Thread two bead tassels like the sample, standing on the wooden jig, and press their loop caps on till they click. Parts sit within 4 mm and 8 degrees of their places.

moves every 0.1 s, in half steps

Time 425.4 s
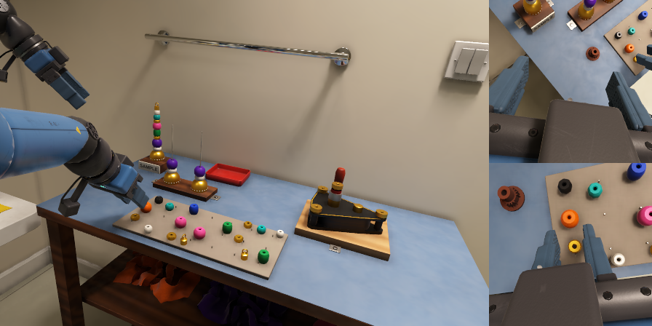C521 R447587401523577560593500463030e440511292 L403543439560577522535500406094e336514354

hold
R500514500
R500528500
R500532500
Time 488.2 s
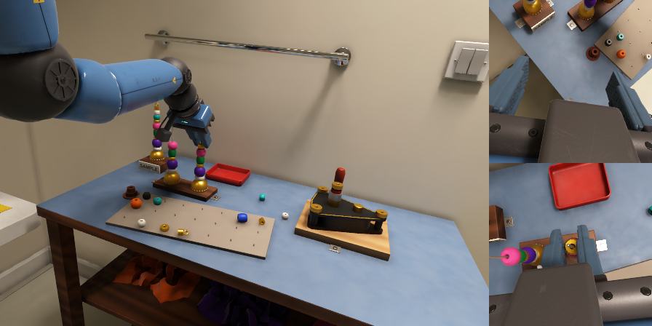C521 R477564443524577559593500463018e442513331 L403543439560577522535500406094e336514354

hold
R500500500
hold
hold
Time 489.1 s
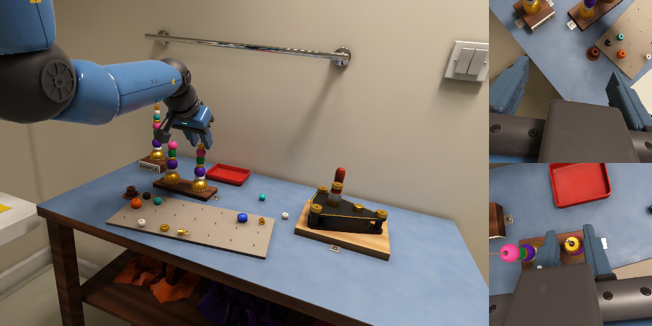C521 R477564441523577560593500464030e441513330 L403543439560577522535500406094e336514354

R485512452
R481520433
R480532421
R480538415
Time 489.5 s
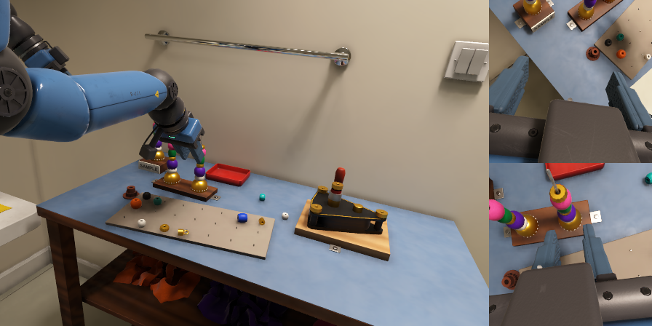C521 R473570426523577560593500464030e438514317 L403543439560577522535500406094e337514354

R479542414
R480546415
R483548416
R483546419
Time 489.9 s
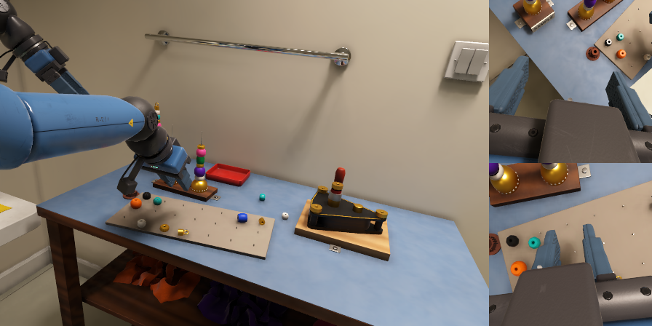C521 R468580407523577560593500464030e433513300 L403543439560577522535500406094e336514354

R482542421
R484536430
R488526449
R493516470
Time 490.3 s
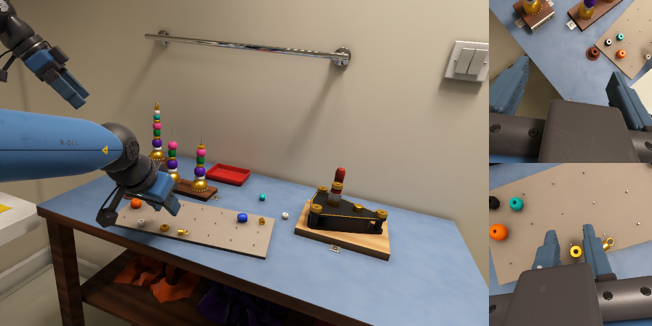C521 R465587394524577560593500464030e429510289 L403543439560577522535500406094e336514354

R498508487
hold
hold
hold
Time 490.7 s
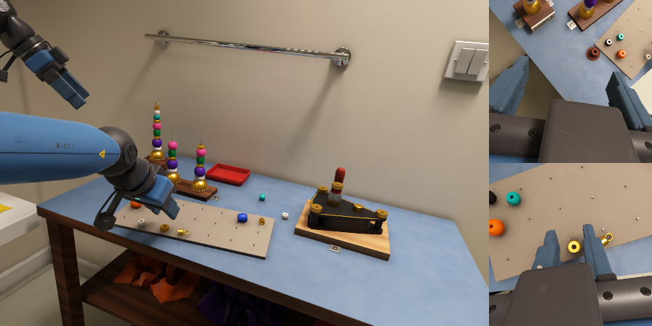C521 R465588393524577560593500464030e428510288 L403543439560577522535500406094e336514354

R500512500
R500528500
R500534500
R500530500
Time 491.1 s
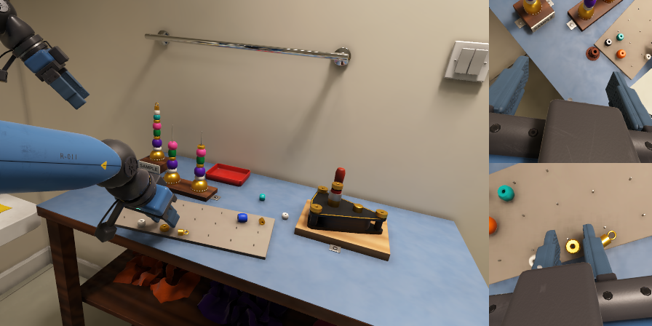C521 R465593393524577560593500464030e429510290 L403543439560577522535500406094e336514354

R498520501
R500510500500502500500
R499502498
hold
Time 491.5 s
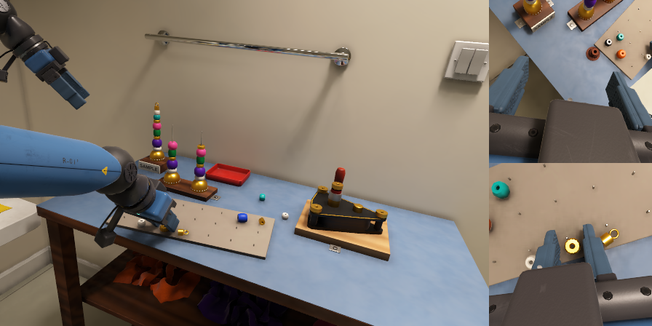C521 R465595393524577560593500463030e430511292 L403543439560577522535500406094e336514354

hold
R500500500500500500470
hold
hold
hold
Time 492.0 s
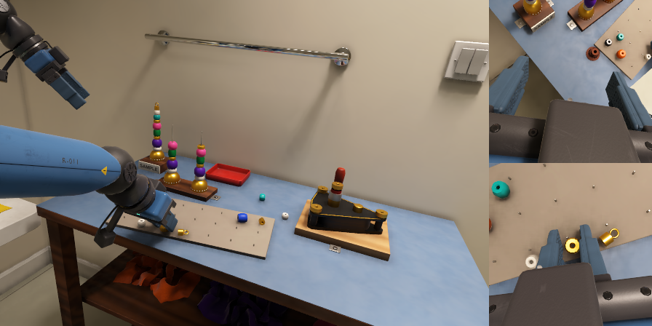C521 R465595393524577560593500463020e430511291 L403543439560577522535500406094e336514354

hold
hold
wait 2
R499488506
R497472517
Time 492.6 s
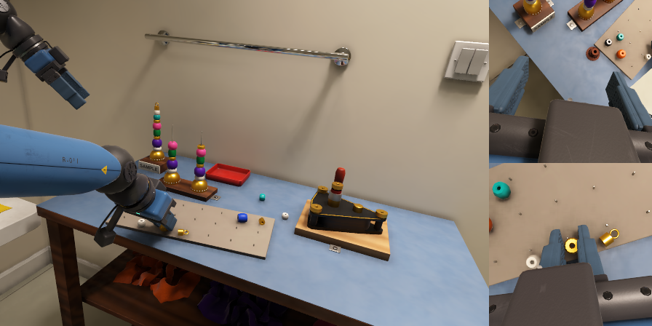C521 R465594393524577560593500463019e430511291 L403543439560577522535500406094e336514354

R494454536
R492438557
R490432571
R489430580
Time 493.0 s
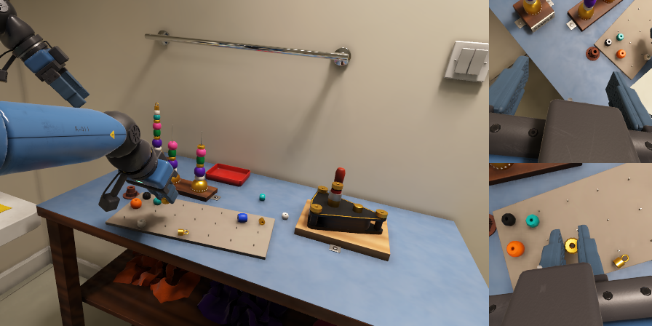C521 R463582405524577560593500463019e433512295 L403543439560577523535500406094e336514354

R487432581
R487432581501498502500
R488432583
R488432583
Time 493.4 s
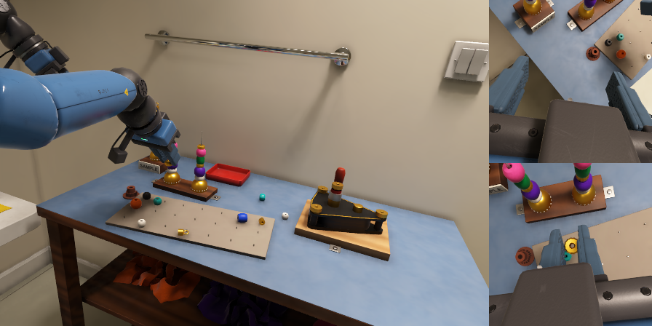C521 R461567423523576560593500463019e437514309 L403543439560577522535500406094e336514354

R487432584
R488436585
R488444583
R488452578
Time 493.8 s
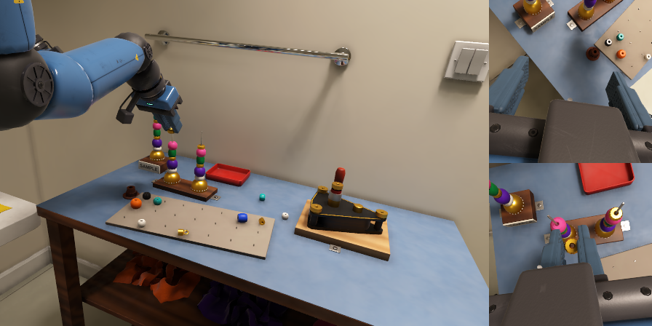C521 R458553442523576560593500463019e438514327 L403543439560577522535500406094e336514354

R491470559
R494486536
R497494517
hold
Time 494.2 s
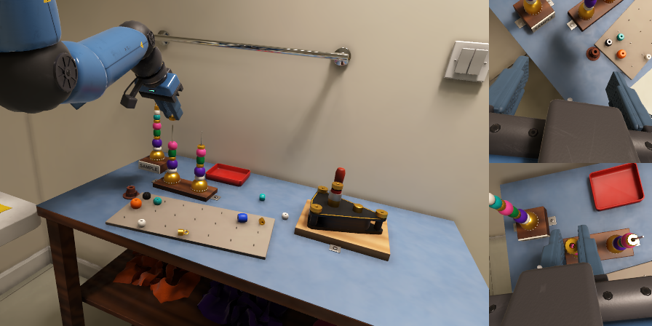C521 R457549451523577560593500463019e439512336 L403543439560577522535500406094e336514354

hold
hold
R500510500
R499520498
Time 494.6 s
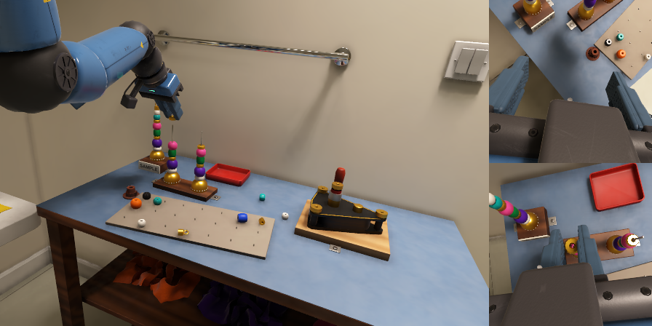C521 R457549451523576560593501464019e439512336 L403543439560577522535500406094e336514354

R500524497
R500526500
R500538500
R500550500
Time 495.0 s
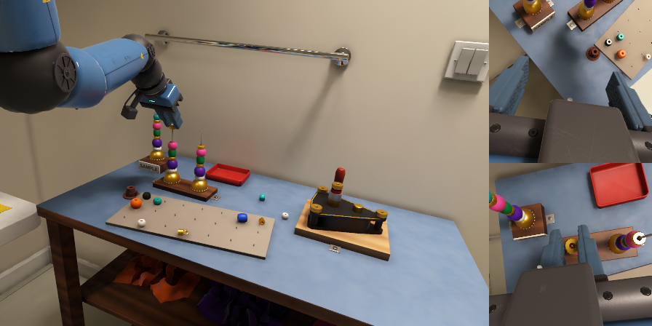C521 R456556451523576560593500464019e439512336 L403543439560577522535500406094e336514354

R500546500
R500530500
R499514498
R499506498500500500511
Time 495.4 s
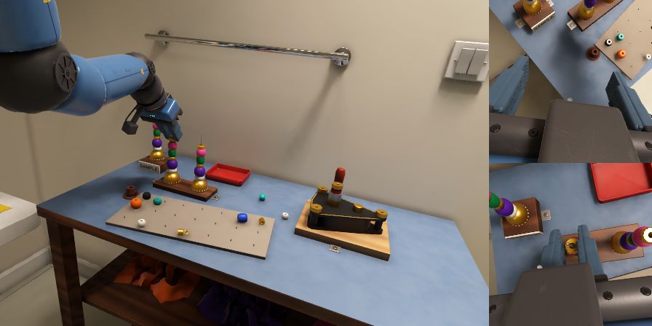C521 R457564451523576560593500464019e439512336 L403543439560577522535500406094e336514354

R500502500
R500500500
hold
hold
hold
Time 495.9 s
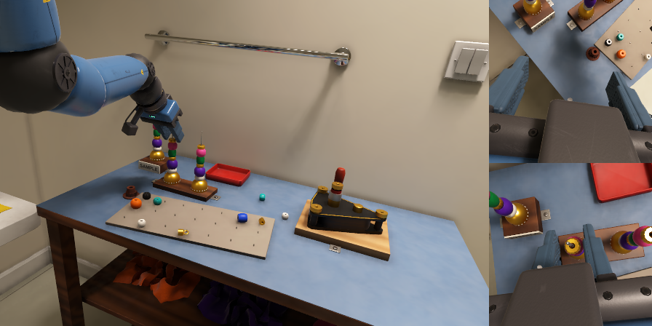C521 R456564451523576560593500464030e439512336 L403543439560577522535500406094e336514354

R495500486
R489504468
R484516445
R485532425
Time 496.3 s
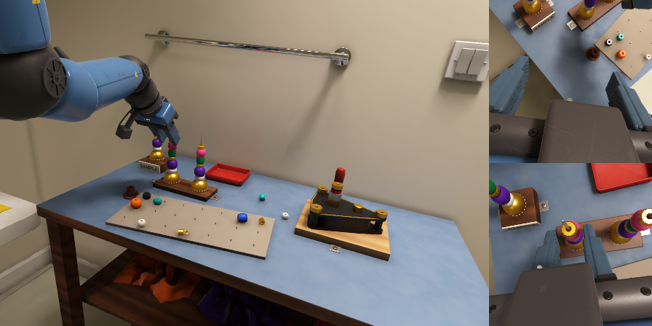C521 R454566444523577560593500464030e438513329 L403543439560577522535500406094e336514354

R492554421
R503572429
R506578434
R504570438
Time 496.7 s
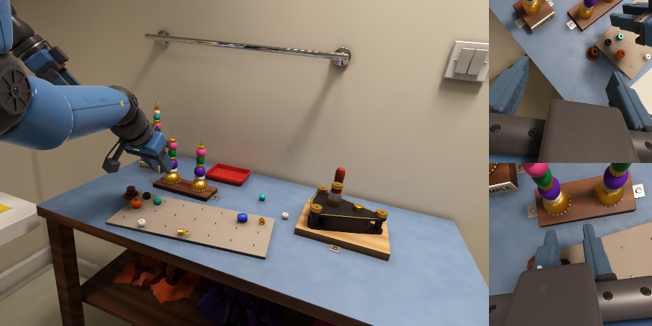C521 R454580428523576560593500464030e437514315 L403543439560577522535500406094e336514354

R504548450
R501524467
R500508483
hold
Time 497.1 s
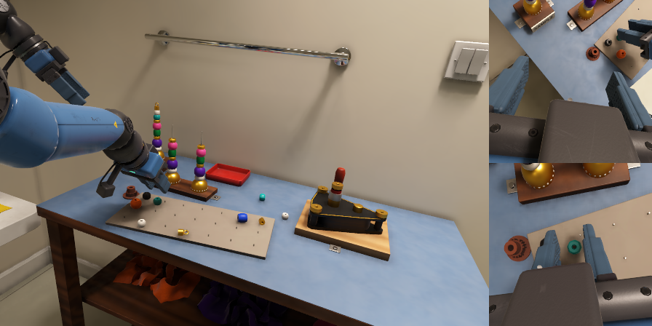C521 R454587420523576560593500464030e437514310 L403543439560577522535500406094e337514354

R500500500
hold
R498502501
R500514500
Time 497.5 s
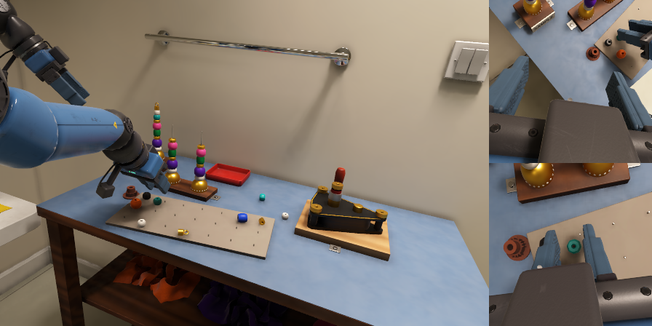C521 R454587420523576560593500464030e437514310 L403543439560577522535500406094e336514354

R500528500499502498500
R500532500
R500530500500500500500
R498520501
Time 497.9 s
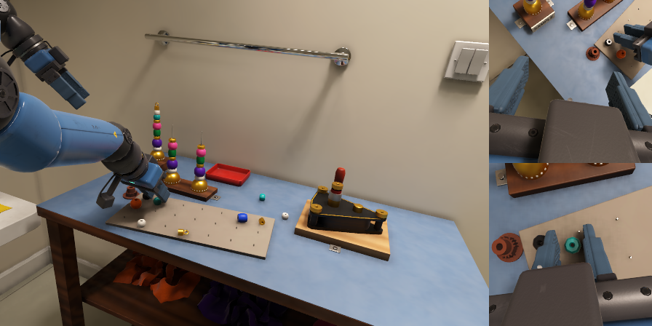C521 R454594420524576560593500463030e437514313 L403543439560577522535500406094e336514354

R500508500
R500502500
hold
hold
R499500498500500500470
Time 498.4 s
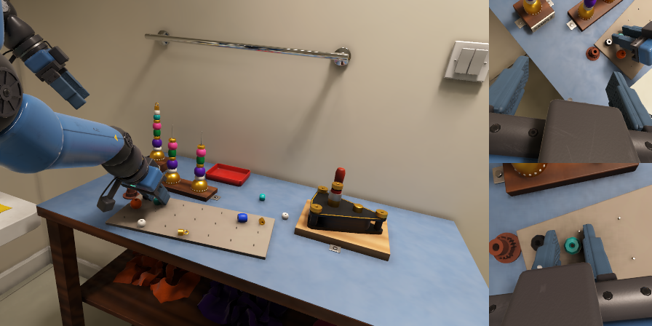C521 R454595420524576560593500463030e437514314 L403543439560577522535500406094e336514354

hold
hold
hold
hold
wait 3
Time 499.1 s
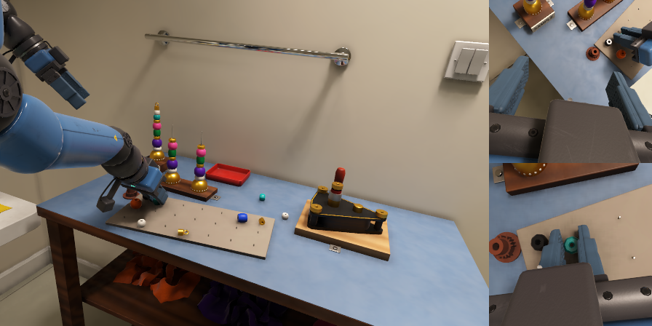C521 R454595420524576560593500463019e437514313 L403543439560577522535500406094e336514354

R501486502
R501470502
R500448507
R502428516
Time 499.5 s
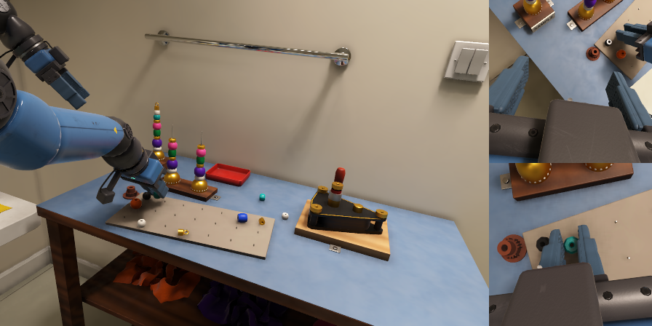C521 R454589421524576560593500463019e437514311 L403543439560577522535500406094e336514354

R501414529
R504410539
R504412549
R504418556
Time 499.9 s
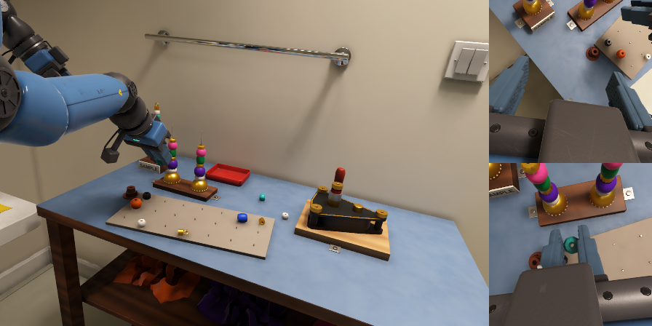C521 R455569429524576560593500463019e437514314 L403543439560577522535500406094e336514354

R505422561
R505424565
R505434568
R504448564
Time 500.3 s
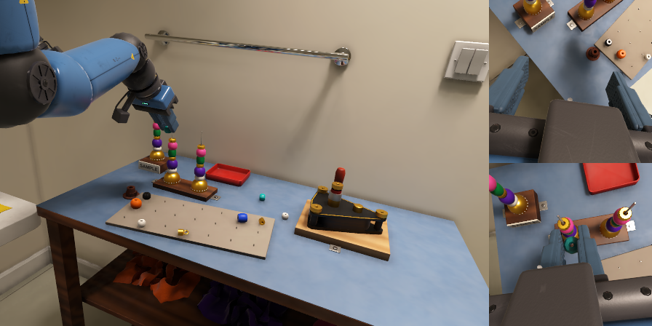C521 R456553443524576560593500463019e438514328 L403543439560577522535500406094e336514354

R504468549
R504486532
R501496514
R500498503
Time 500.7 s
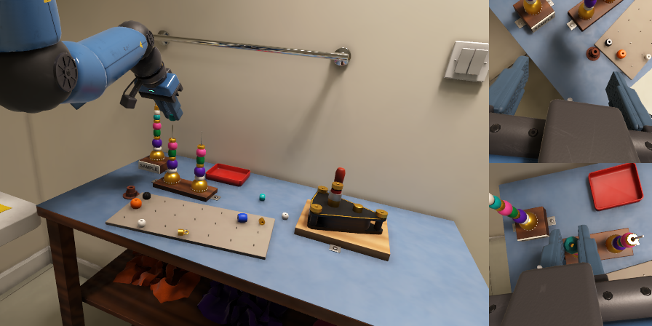C521 R456549451524577560593500463019e438512336 L403543439560577522535500406094e336514354

hold
hold
R500508500
R500516500
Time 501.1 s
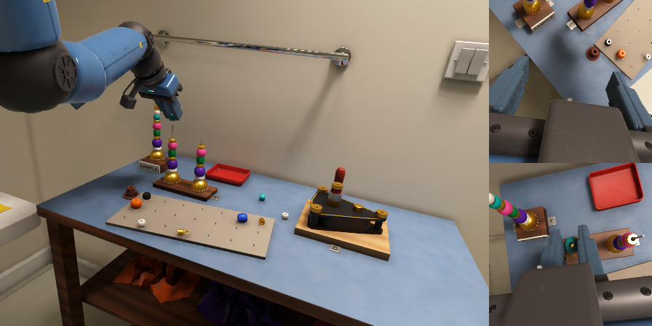C521 R456549451524576560593500463019e438512336 L403543439560577522535500406094e336514354

R502520499
R502522499
R499532498
R499542498
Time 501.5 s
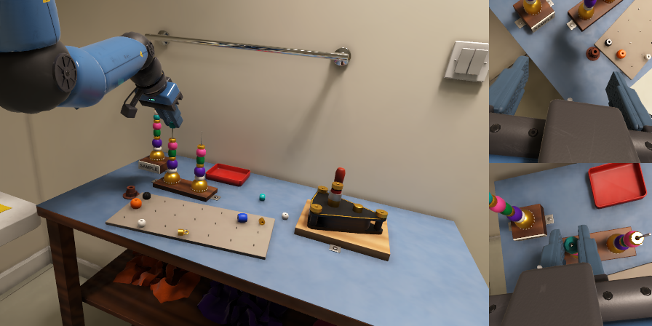C521 R457555451524576560593500463019e438512336 L403543439560577522535500406094e336514354

R500536500
R500522500
R500512500
R500506500498500501511
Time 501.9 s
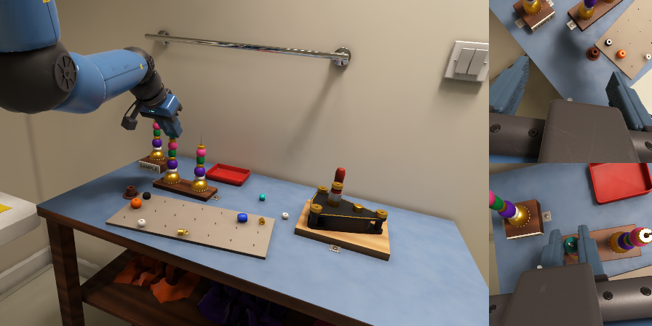C521 R457561451524576560593500463019e438512336 L403543439560577522535500406094e336514354

R500502500
hold
hold
hold
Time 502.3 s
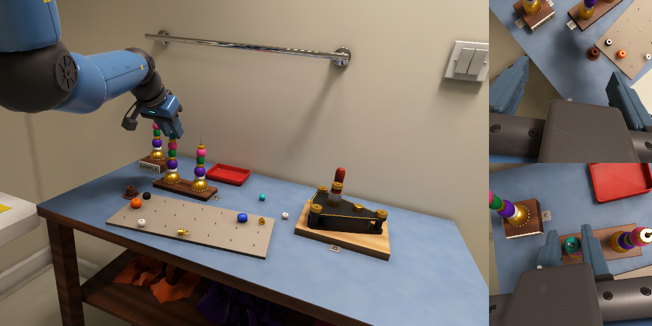C521 R457562451524577559593500463030e439512336 L403543439560577522535500406094e336514354

hold
hold
hold
R495500486
R488500469
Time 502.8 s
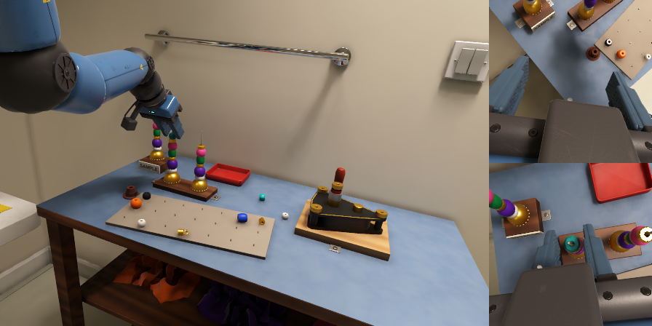C521 R456562450524577559593500463030e438512335 L403543439560577522535500406094e336514354

R482506444
R480514421
R481524405
R485532402502500499497
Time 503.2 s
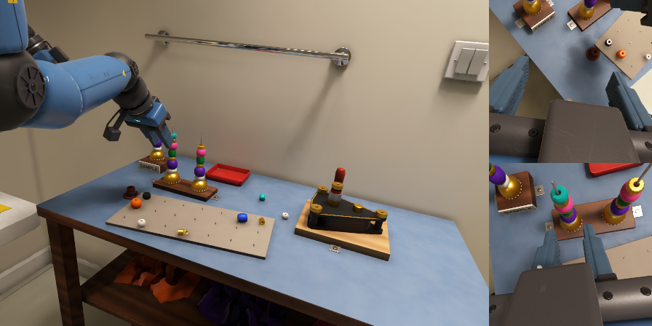C521 R452565434524577559593500463030e437514319 L403543439560577522535500406094e337514354

R491542403
R496548406
R501554410
R505558412
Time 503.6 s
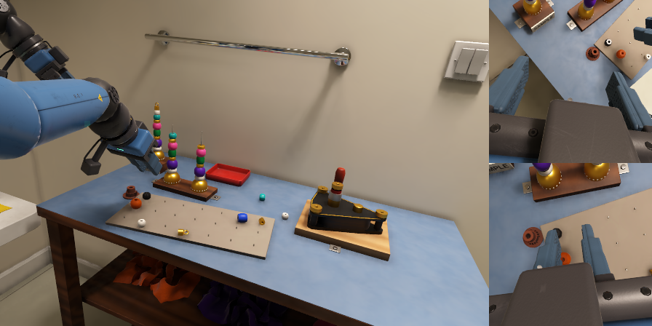C521 R451575413524576560593500463027e438513299 L403543439560577522535500406094e336514354

R506556416
R506550424
R503536443
R502524466
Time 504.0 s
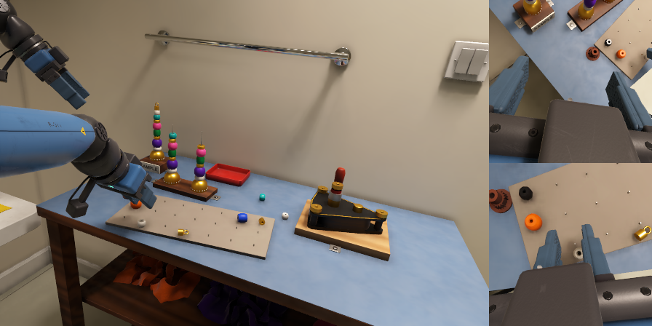C521 R452586396524576560593500463027e437510288 L403543439560577522535500406094e337514354

R501512484
hold
hold
hold
